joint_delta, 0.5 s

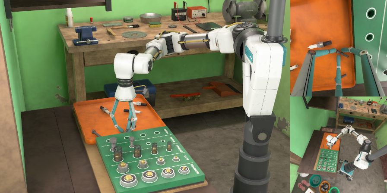R joints 77 37 -82 116 78 -94 7, 519 -84 27, 0 0 -100, 33 94 0, 20, tips 0 -16 200, 15 8 200, -14 8 200. Torso joints 358. Base. Camera 401 1334 825, 3 -91 -41, -100 -3 -1

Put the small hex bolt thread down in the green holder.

R499500500500499501500485t500509500i493496500m507496500 B500500500
